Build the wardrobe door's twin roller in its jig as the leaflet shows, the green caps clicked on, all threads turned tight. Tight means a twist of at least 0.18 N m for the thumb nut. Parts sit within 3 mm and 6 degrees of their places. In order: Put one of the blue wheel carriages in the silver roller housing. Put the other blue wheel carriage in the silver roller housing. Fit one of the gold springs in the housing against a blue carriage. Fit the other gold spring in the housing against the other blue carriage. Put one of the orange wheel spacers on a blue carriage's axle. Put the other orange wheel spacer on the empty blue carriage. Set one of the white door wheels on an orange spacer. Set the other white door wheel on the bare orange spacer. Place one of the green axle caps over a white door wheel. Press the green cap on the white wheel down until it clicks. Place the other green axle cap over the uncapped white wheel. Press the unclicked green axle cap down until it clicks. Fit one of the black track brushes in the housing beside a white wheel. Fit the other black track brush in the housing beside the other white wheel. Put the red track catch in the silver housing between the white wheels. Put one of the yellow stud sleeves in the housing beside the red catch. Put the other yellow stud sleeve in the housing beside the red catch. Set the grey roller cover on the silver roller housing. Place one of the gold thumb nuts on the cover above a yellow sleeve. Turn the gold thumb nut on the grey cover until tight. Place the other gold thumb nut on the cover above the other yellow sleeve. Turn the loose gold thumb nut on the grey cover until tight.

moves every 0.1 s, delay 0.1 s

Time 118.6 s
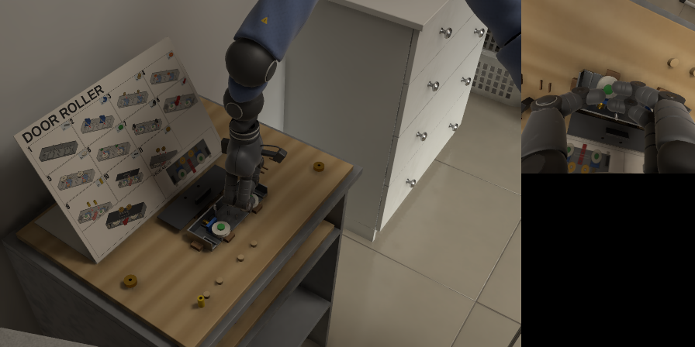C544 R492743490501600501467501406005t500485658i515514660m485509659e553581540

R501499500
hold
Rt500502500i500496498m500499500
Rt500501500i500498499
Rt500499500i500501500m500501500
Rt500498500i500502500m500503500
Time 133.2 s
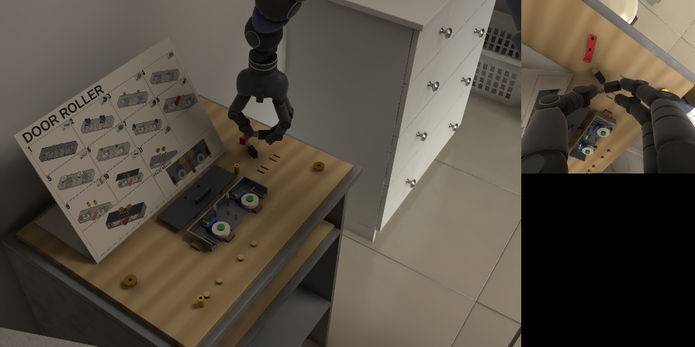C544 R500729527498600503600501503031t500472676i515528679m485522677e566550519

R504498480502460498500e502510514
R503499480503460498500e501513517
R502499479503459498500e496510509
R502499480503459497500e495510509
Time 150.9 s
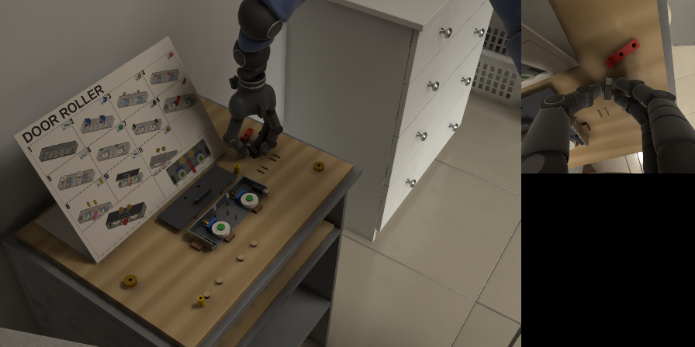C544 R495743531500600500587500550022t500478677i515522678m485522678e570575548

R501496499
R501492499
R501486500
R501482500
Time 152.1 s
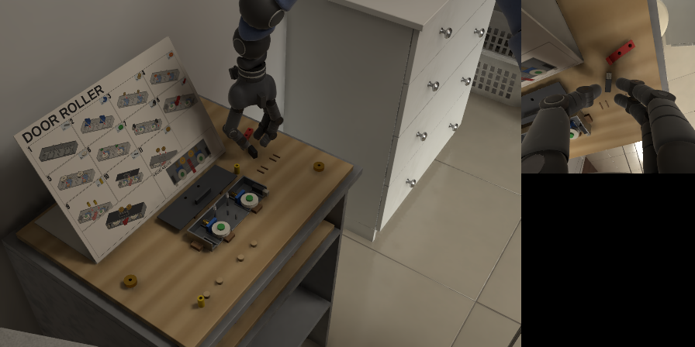C544 R495736531500600500587500550022t500478677i515522678m485522678e573571547

R501511500
R501513500
R501511499
R501506499
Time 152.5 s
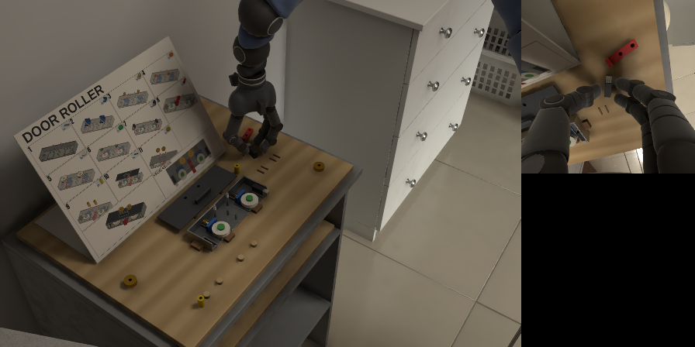C544 R495742531500600500587500550022t500478677i515522678m485522678e570575548

hold
hold
hold
R501496500
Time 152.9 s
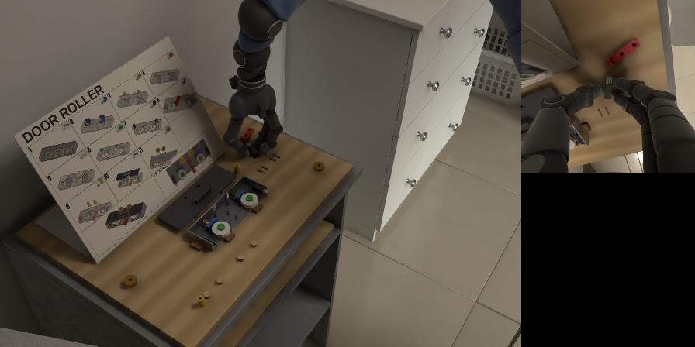C544 R495743531500600500587500550022t500478677i515522678m485522678e570575548

R501492500
R502486500
R502482500
R501485499
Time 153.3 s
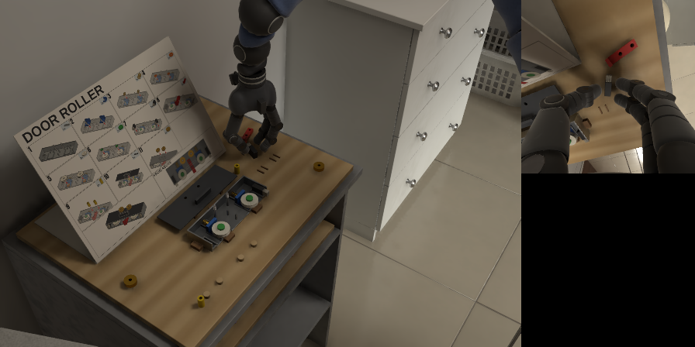C544 R495738531500600500587500550022t500478677i515522678m485522678e572572547

R501491499
R501496500
hold
R502498500
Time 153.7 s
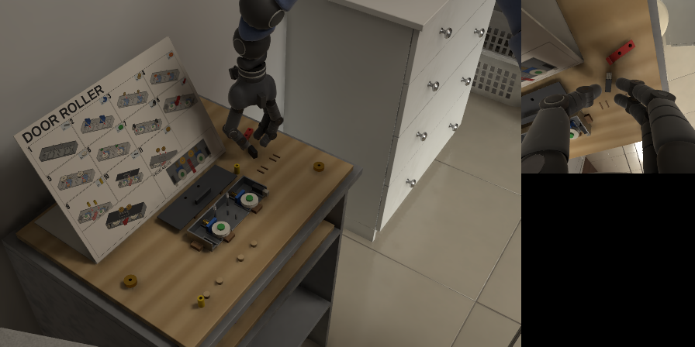C544 R495736531500600500587500550022t500478677i515522678m485522678e573571546

hold
hold
hold
R501502500
R501506500
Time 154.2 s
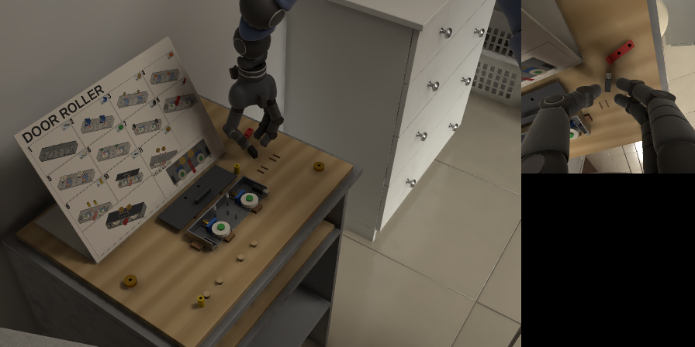C544 R495736531500600500587500550022t500478677i515522678m485522678e573571546

R501511499
R501514499
R501511499
R501506500
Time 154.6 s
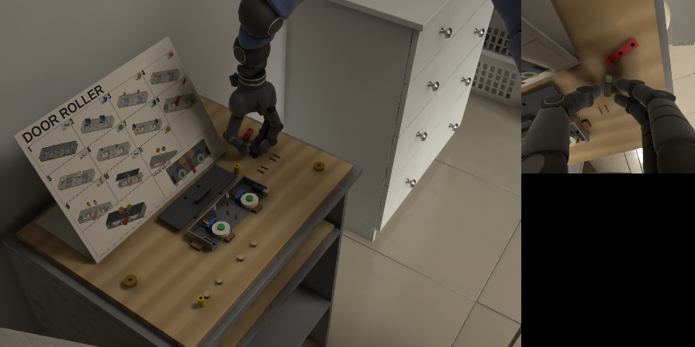C544 R495742531500600500587500550022t500478677i515522678m485522678e570575548

R501501500
hold
hold
R501495500
R501491500
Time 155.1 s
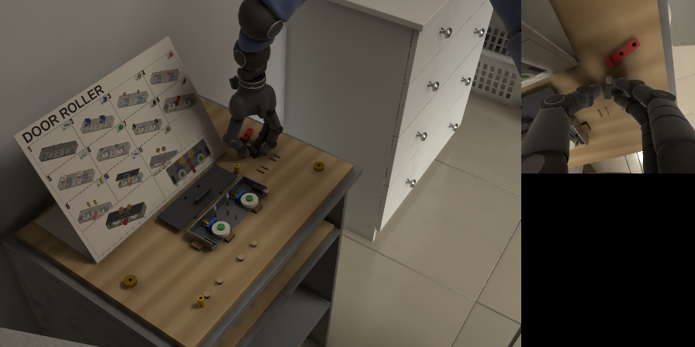C544 R495743531500600500587500550022t500478677i515522678m485522678e570575548

R502486500
R502483499
R501485499
R501490499
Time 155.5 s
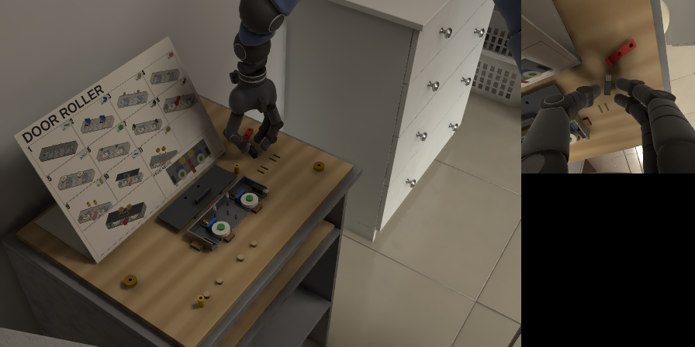C544 R495737531500600500587500550022t500478677i515522678m485522678e573571546

hold
hold
hold
R501502500
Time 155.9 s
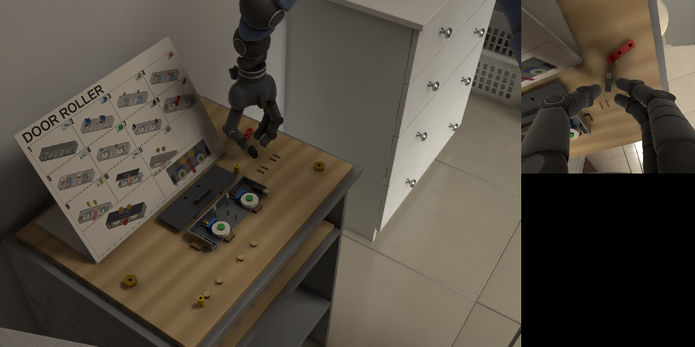C544 R495736531500600500587500550022t500478677i515522678m485522678e573571546

R501506500
R501511501
R501513500
R501511499
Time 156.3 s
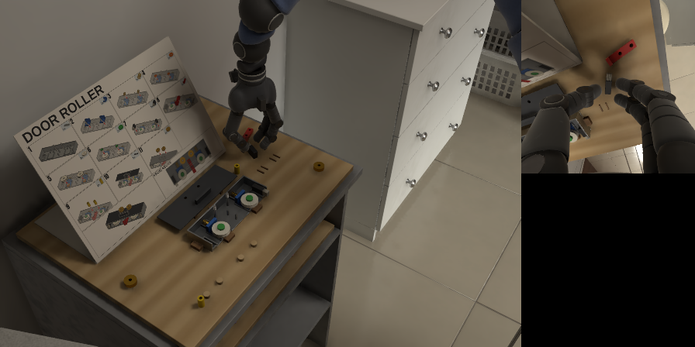C544 R495740531500600500587500550022t500478677i515522678m485522678e571574547

R501506500
hold
R502499500
hold
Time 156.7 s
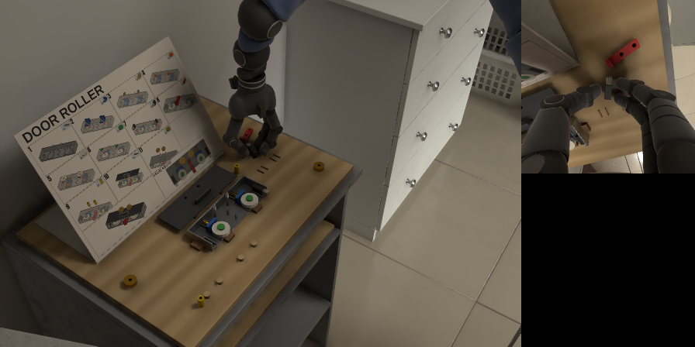C544 R495743531500600500587500550022t500478677i515522678m485522678e570575548

hold
R501495499
R501491499
R501486500
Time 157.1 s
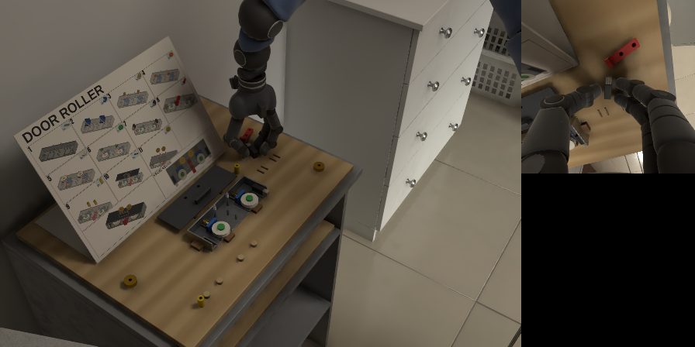C544 R495742531500600500587500550022t500478677i515522678m485522678e571574547

R501483500
R501485499
R501490499
hold
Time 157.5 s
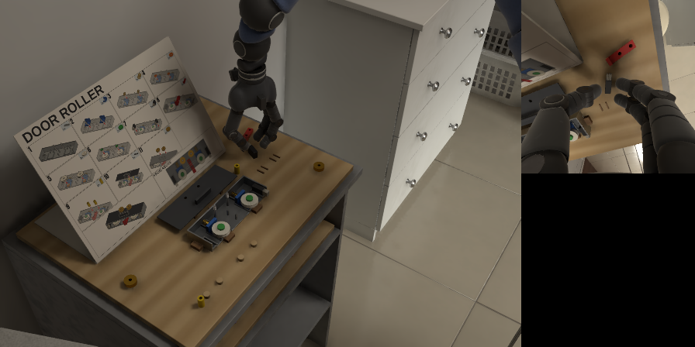C544 R495736531500600500587500550022t500478677i515522678m485522678e573571546

hold
hold
R502498500
R502499500
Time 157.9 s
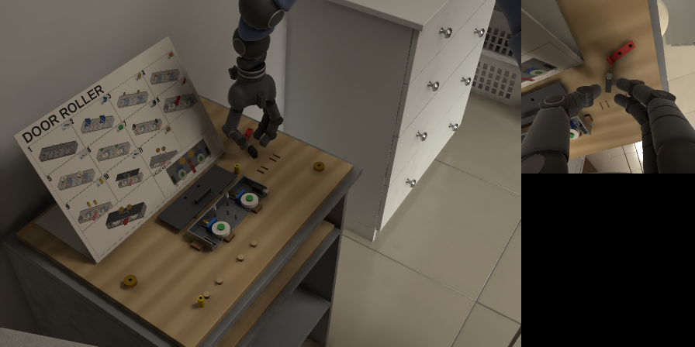C544 R495736531500600500587500550022t500478677i515522678m485522678e573571546

R502502500
R501506500
R501511500
R501513499
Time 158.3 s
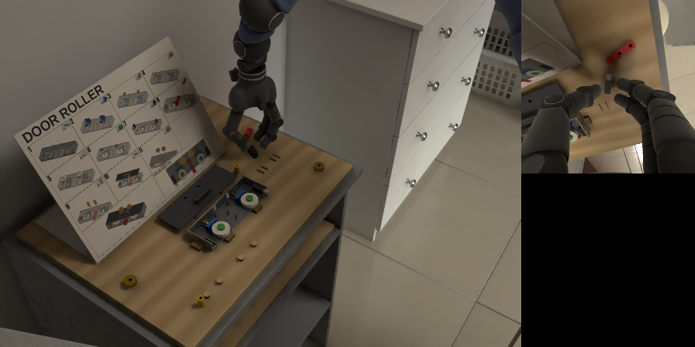C544 R495739531500600500587500550022t500478677i515522678m485522678e572573547

R501511499
R501506499500501501500
hold
R502499500
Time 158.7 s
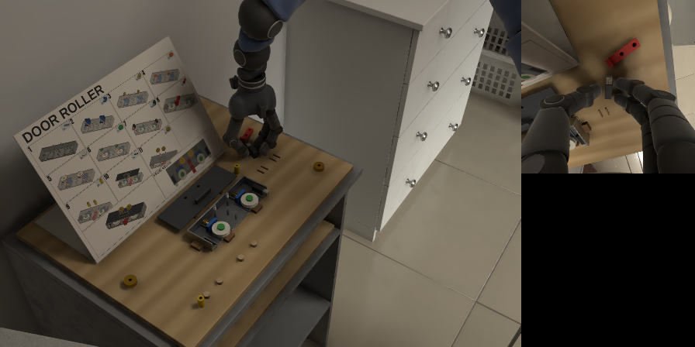C544 R495743531500600500587500549022t500478677i515522678m485522678e570575548

hold
hold
R501495500
R501491500
R502485500
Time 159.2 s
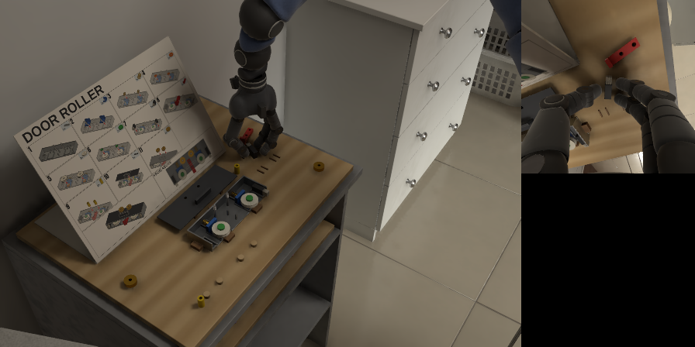C544 R495742531500600500587500549022t500478677i515522678m485522678e571574548

R502482499
R501485499500499500500
R501491499
R501496500
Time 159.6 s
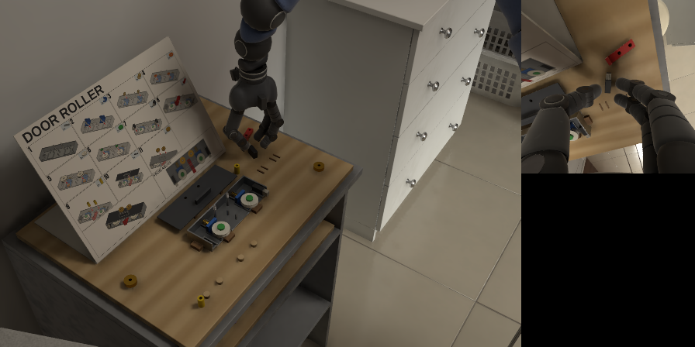C544 R495736531500600500587500550022t500478677i515522678m485522678e573571546

hold
R501498500
hold
hold
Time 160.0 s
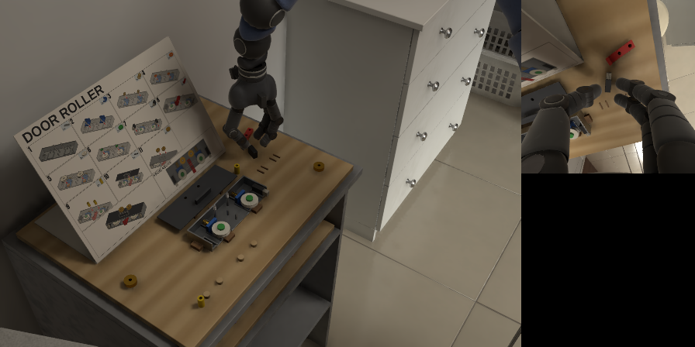C544 R495736531500600500587500550022t500478677i515522678m485522678e573571546

R501502500
R501506500
R501511499
R501514499
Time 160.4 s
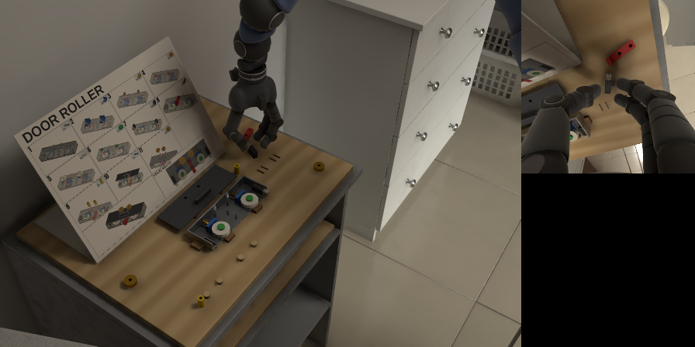C544 R495739531500600500587500550022t500478677i515522678m485522678e572573547

R501511500
R501506500500500500500
R502501500
hold
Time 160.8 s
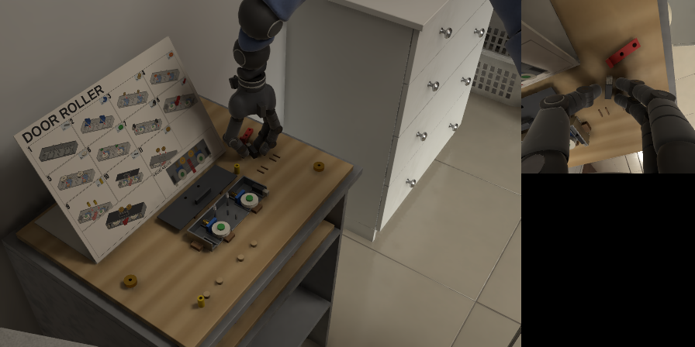C544 R495743531500600500587500550022t500478677i515522678m485522678e570575548

hold
hold
R501495500
R501492500
R501486500
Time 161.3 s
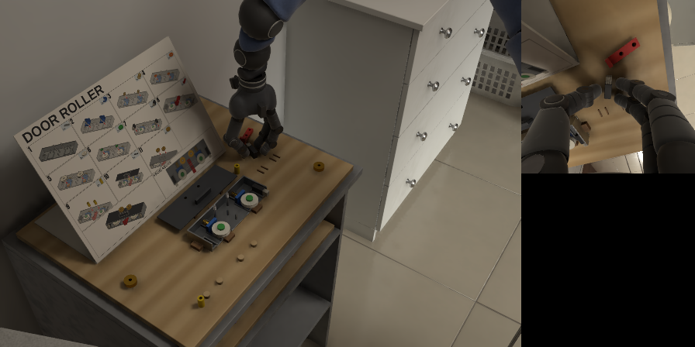C544 R495742531500600500587500550022t500478677i515522678m485522678e571574547

R501483499
R501485499
R501490499
R501495500
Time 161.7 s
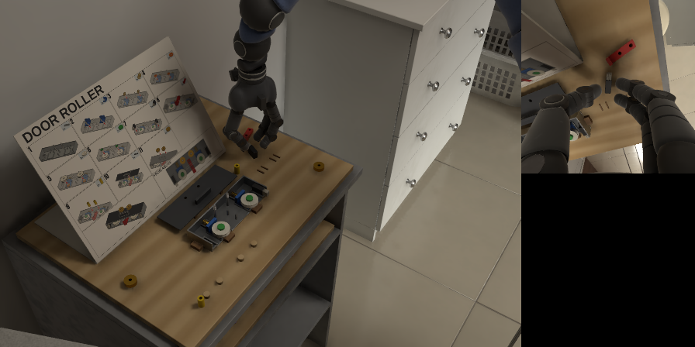C544 R495736531500600500587500550022t500478677i515522678m485522678e573571546

hold
hold
hold
R501502500
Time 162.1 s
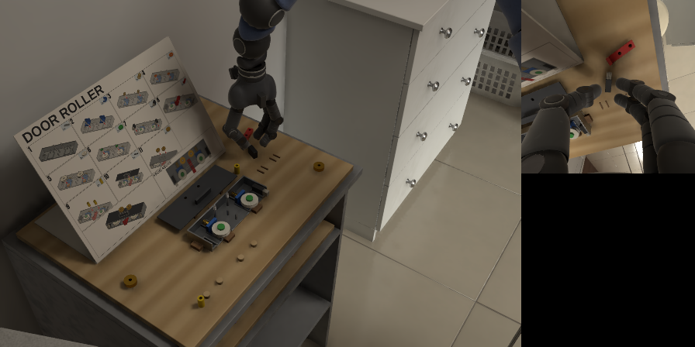C544 R495736531500600500587500550022t500478677i515522678m485522678e573571546

R501506500
R501511500
R501513499
R502511499
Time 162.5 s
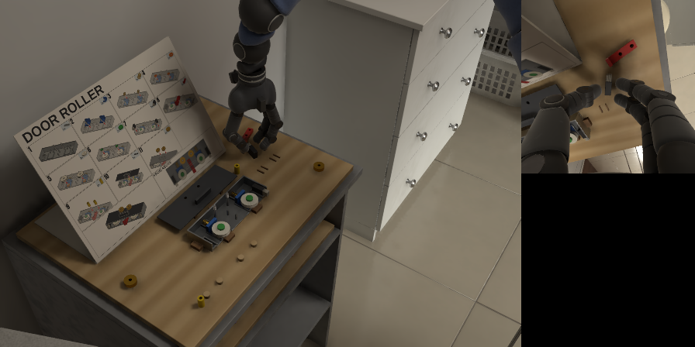C544 R495741531500600500587500550022t500478677i515522678m485522678e571574547

R502506500
R501501500
hold
hold
hold
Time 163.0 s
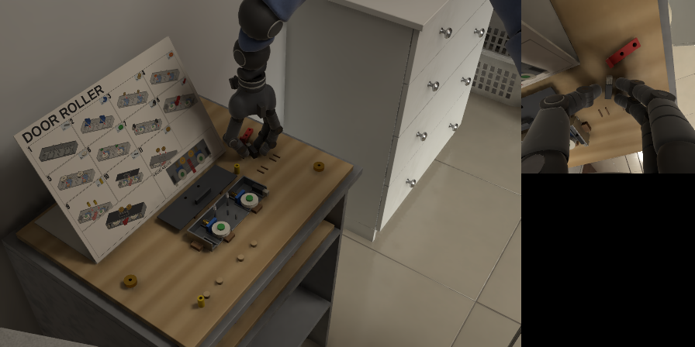C544 R495743531500600500587500550022t500478677i515522678m485522678e570575548

R502496500
R502492500
R501486500
R501482500
R501485499
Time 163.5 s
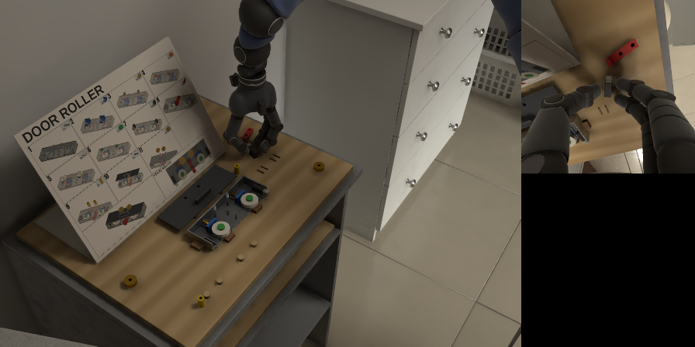C544 R495739531500600500587500550022t500478677i515522678m485522678e572572547

R501490499e502502502
hold
hold
hold
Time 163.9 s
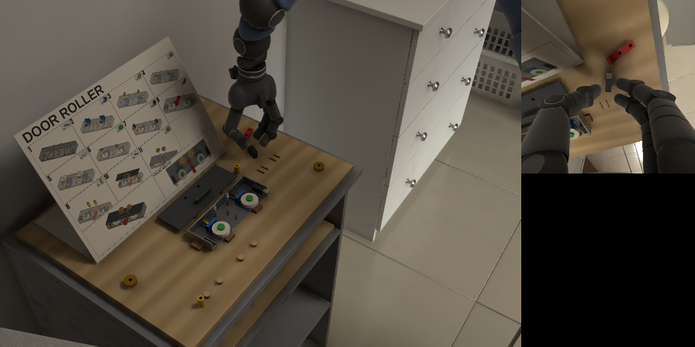C544 R495736531500600500587500550022t500478677i515522678m485522678e574571547

hold
R502502500
R502506500
R502511500
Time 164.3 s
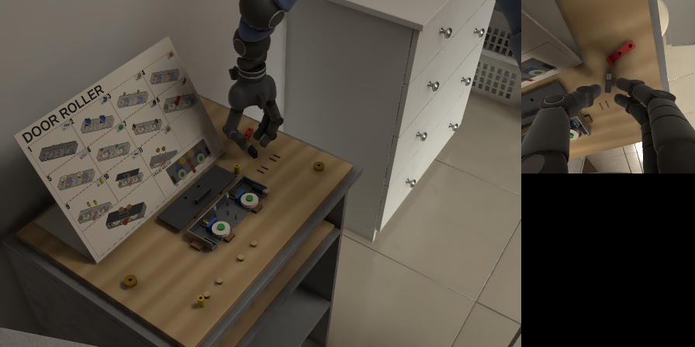C544 R495738531500600500587500550022t500478677i515522678m485522678e573572547

R501513499
R501511499
R501506500
R501501500
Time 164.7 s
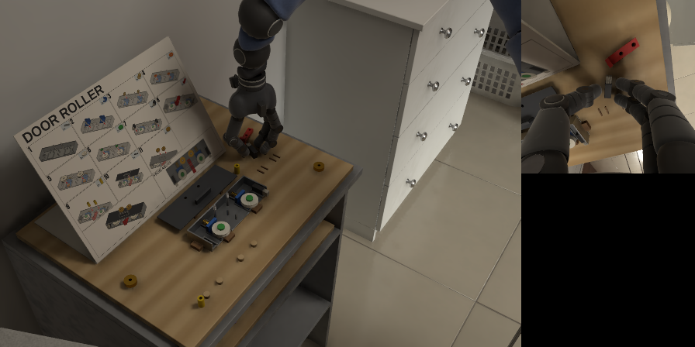C544 R495743531500600500587500550022t500478677i515522678m485522678e571575548

hold
hold
R501495500
R501492500
R502486499
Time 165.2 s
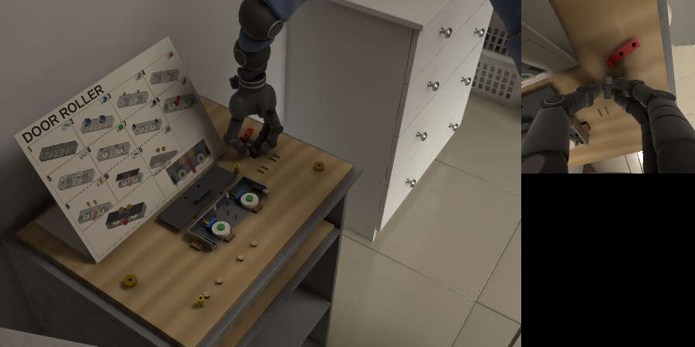C544 R495742531500600500587500550022t500478677i515522678m485522678e571575548

R502483499
R501485500
R501490500
hold
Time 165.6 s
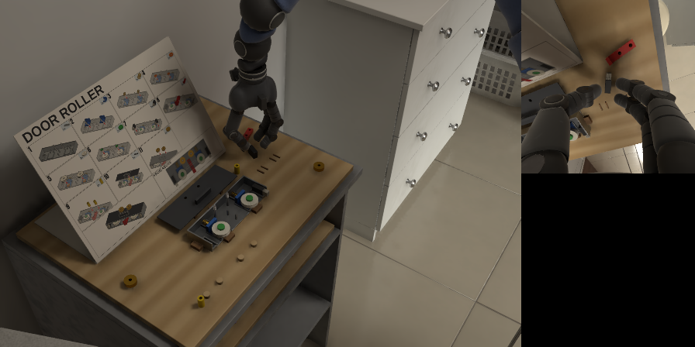C544 R495736531500600500587500550022t500478677i515522678m485522678e574571547

hold
hold
hold
R502502499
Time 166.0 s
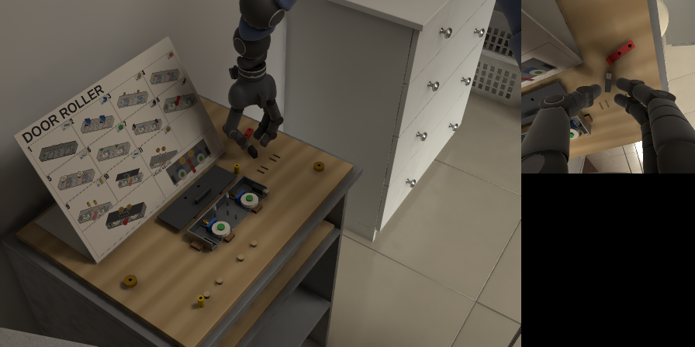C544 R495736531500600500587500550022t500478677i515522678m485522678e574571547

R502506499
R501511500
R501513500
R501511499
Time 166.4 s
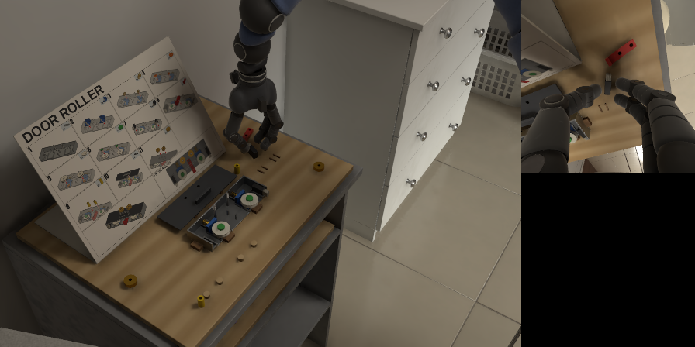C544 R495741531500600500587500550022t500478677i515522678m485522678e571574548

R501506499
R501501500
hold
hold
R501495500
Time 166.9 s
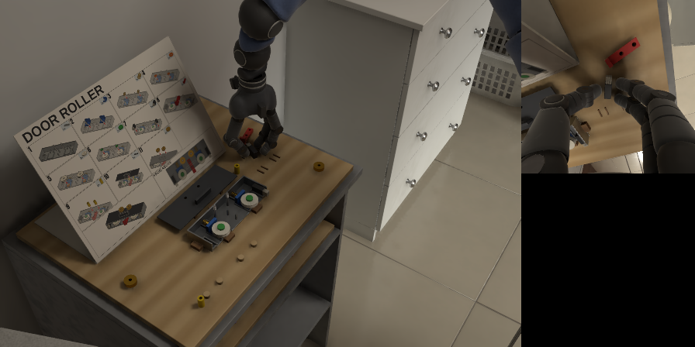C544 R495743531500600500587500550022t500478677i515522678m485522678e570575548

R501492500
R501486500
R501483499
R501485499
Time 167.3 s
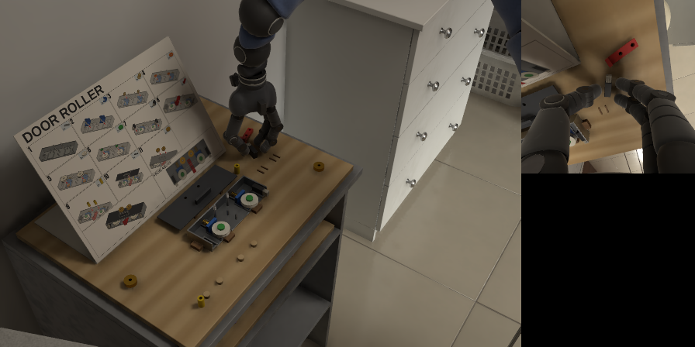C544 R495739531500600500587500550022t500478677i515522678m485522678e573572547

R502491499
R501495500
hold
hold
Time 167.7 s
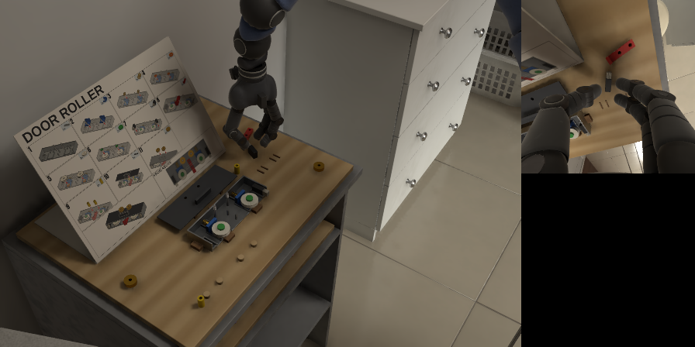C544 R495736531500600500587500550022t500478677i515522678m485522678e574571547

hold
R502502500
R502506500
R502511500
